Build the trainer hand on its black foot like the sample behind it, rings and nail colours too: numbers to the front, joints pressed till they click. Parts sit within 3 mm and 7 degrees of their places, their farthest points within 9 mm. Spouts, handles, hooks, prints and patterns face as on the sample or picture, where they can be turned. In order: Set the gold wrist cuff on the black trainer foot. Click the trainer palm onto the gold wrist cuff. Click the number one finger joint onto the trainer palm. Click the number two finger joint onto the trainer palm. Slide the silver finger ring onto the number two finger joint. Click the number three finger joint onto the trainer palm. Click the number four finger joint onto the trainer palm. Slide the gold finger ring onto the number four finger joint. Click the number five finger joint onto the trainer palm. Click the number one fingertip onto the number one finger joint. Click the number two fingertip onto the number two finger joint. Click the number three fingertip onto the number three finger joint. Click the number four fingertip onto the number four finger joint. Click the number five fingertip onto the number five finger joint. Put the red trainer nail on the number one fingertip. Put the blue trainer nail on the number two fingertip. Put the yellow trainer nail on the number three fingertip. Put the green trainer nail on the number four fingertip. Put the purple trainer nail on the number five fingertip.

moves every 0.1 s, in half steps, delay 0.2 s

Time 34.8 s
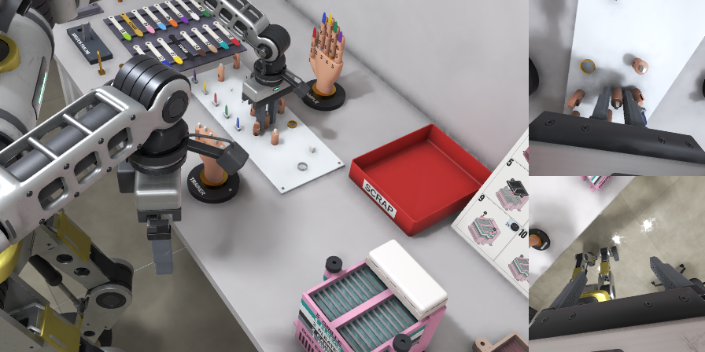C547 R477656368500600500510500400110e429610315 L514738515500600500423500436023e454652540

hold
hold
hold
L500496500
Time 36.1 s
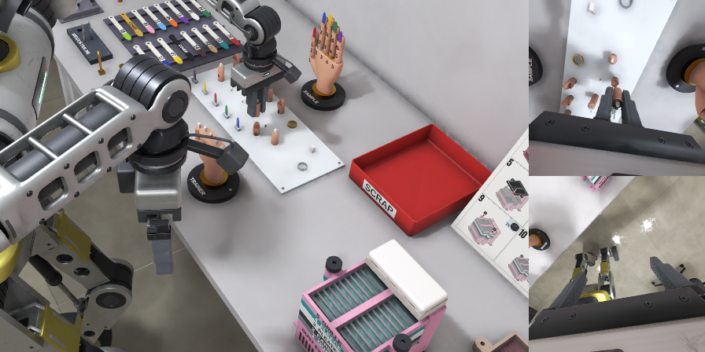C547 R477656368500600500510500400110e429610315 L506722505500600500423501436016e450644544

L442448428
L444450429
L448454434
L453458445
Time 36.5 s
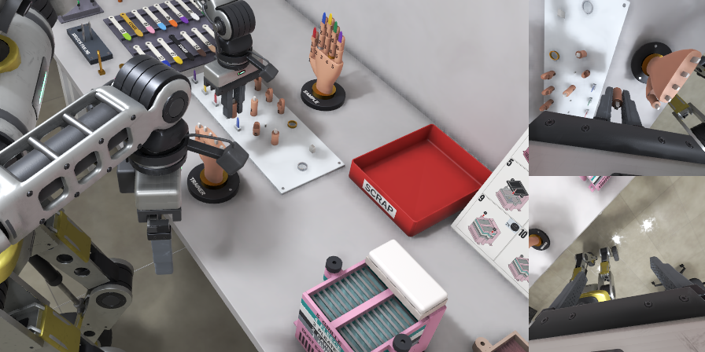C547 R477656368500600500510500400110e429610315 L494710490500600500423501436016e448637543

L464468457
L476480472
L488490485
L497496493
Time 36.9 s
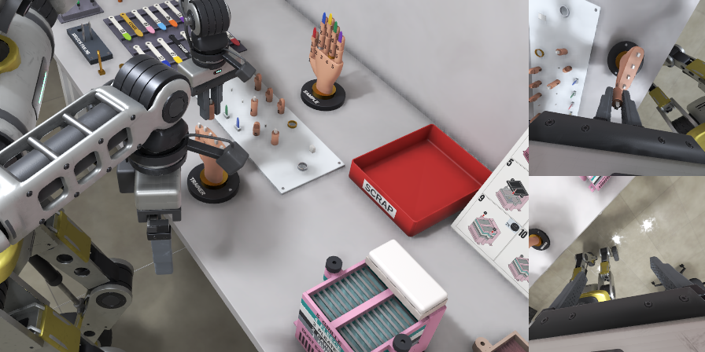C547 R477656368500600500510500400110e429610315 L484701478500600500423500436016e450632540

hold
hold
hold
L500512500
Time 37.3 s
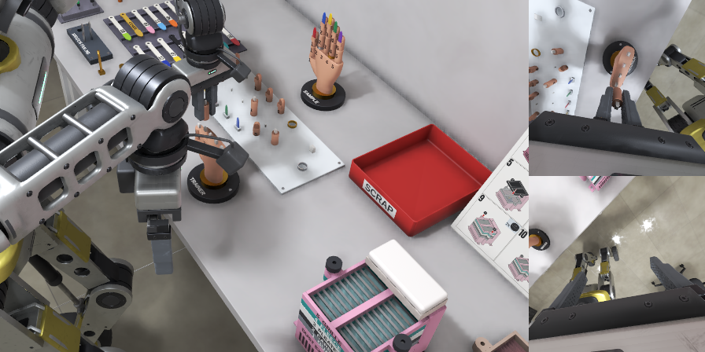C547 R477656368500600500510500400110e429610315 L482700476500600500423500436016e451631539

L500524500
L502532501500502500500
L502534501
L500532500
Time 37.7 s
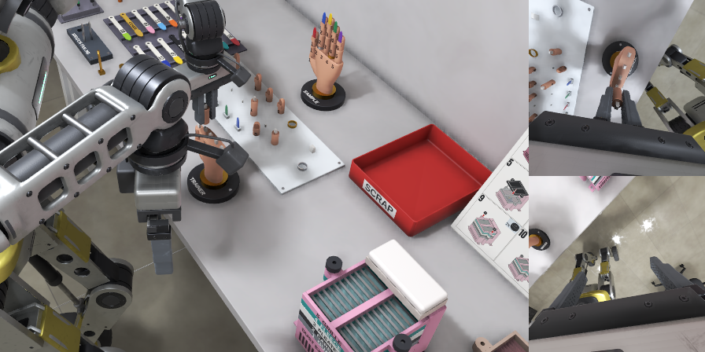C547 R477656368500600500510500400110e429610315 L482703476500600500423500436016e451632539

L500528500e506506499
L500532500e506506499
L500534500
L500530500
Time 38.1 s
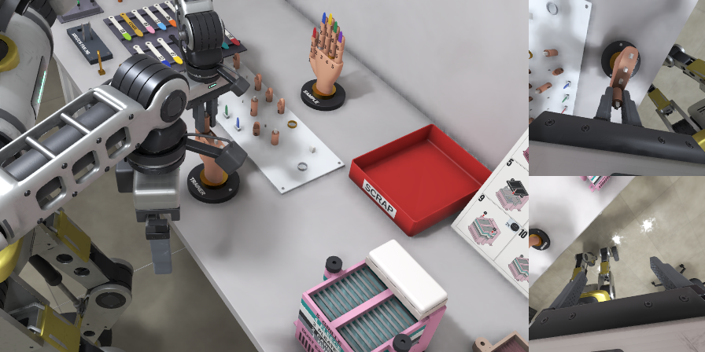C547 R477656368500600500510500401110e429610315 L482708476500600500423500437016e453634539

hold
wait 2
L500522500
L500514500
L500504500
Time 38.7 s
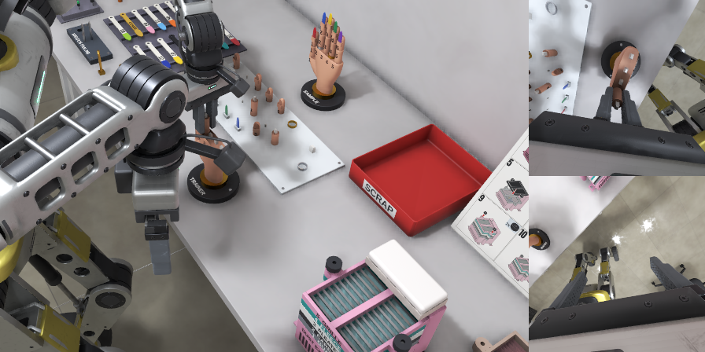C547 R477656368500600500510500400110e430610315 L482708476500600500423500437016e453634539

L500498500
L500496500
hold
hold
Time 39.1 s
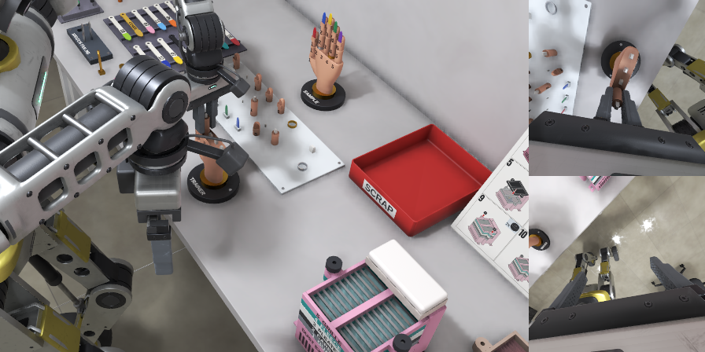C547 R477656368500600500510500400110e429610315 L482708476500600500423500437016e453634539

L500496500500500500516
hold
hold
hold
L500496500
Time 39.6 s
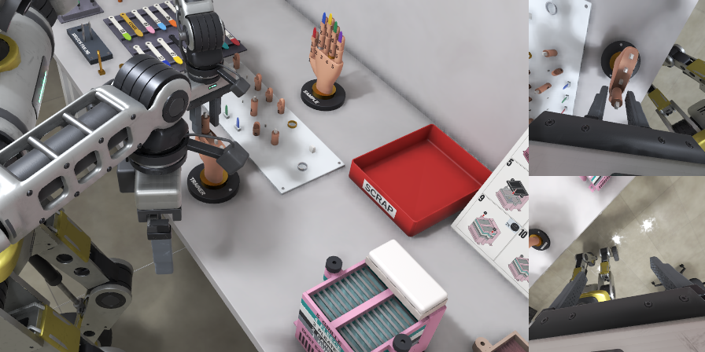C547 R477656368500600500510500400110e429609315 L482708476500600500423500437032e453634539

L500484500
L502464501
L504444501
L527440503
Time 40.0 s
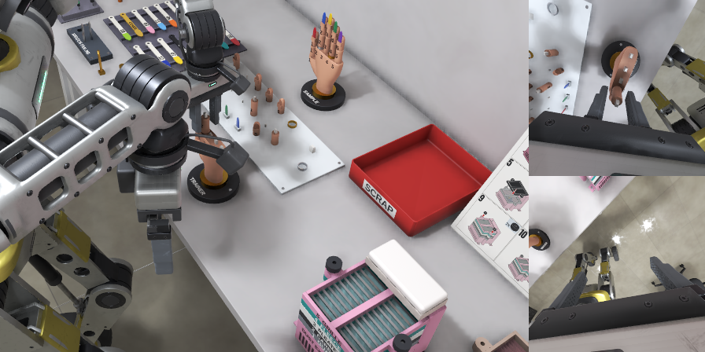C547 R477656368500600500510500400110e430609315 L482706476500600500423500437032e452633539

L562454508500504500500
L586486512500506500500e525496473
L593522512500506500500
L587552510500504500500
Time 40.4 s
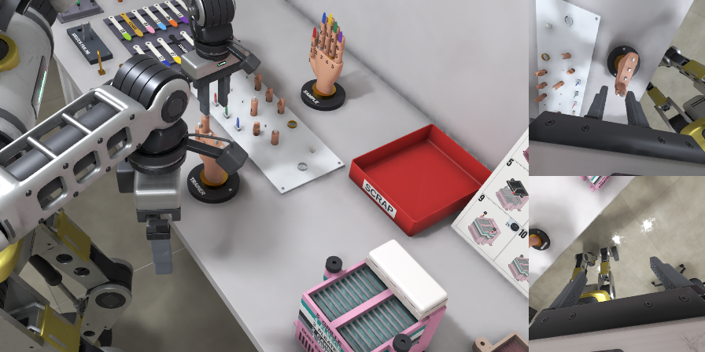C547 R477656368500600500510500400110e430609315 L489695477500600500422500437032e452630538

L580572510500504500500
L573582510501506498503
L573582510501506498500
L573582510501506498500
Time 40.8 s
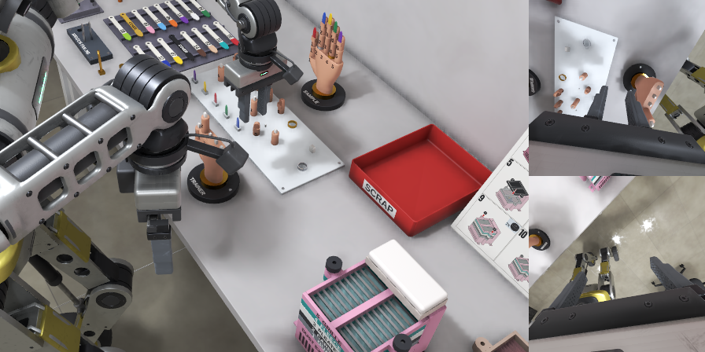C547 R477656368500600500510500400110e429610315 L507704479499600500420499440032e460635531

L571584509499506497500
L567578508
L559568508500504500500
L546554507
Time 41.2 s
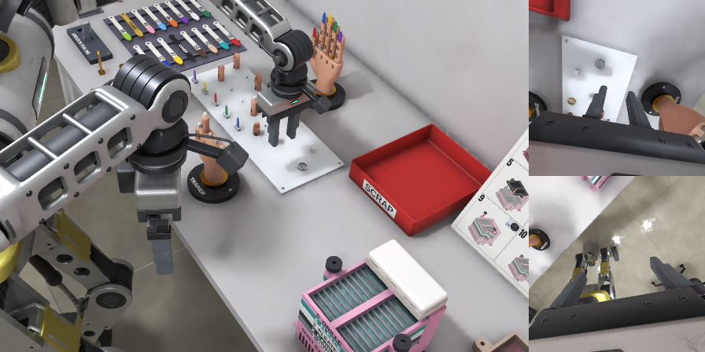C547 R477656368500600500510500400110e429610315 L523721481500600500417500444035e468646523

L529538503
L516520501
hold
hold
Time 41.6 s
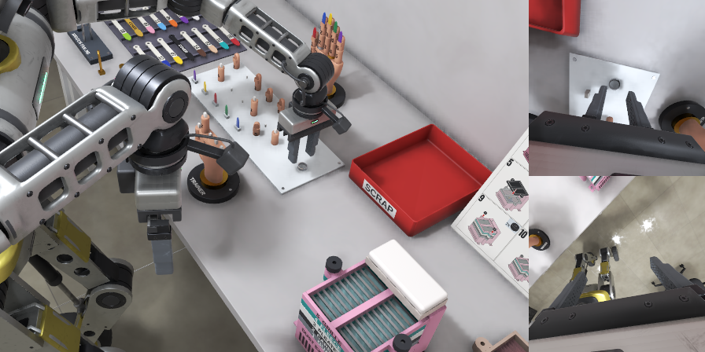C547 R477656368500600500510500400110e429610315 L533733483499600500416499445035e472655514

hold
hold
L502506501
L502514501
L502522501
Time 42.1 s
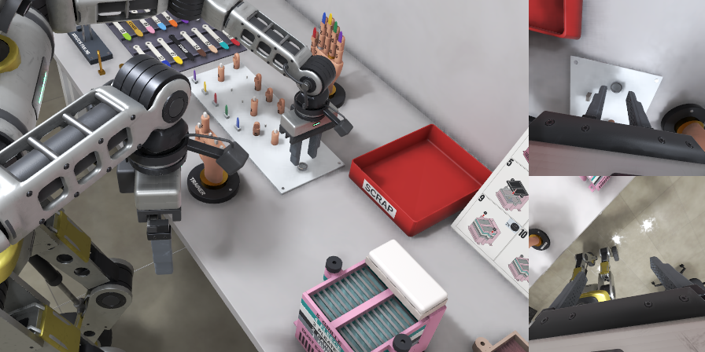C547 R477656368500600500510500400110e429610315 L534733483500600500416500445035e473656513

L502526501
L500524500501502498500
L500518500
L500508500
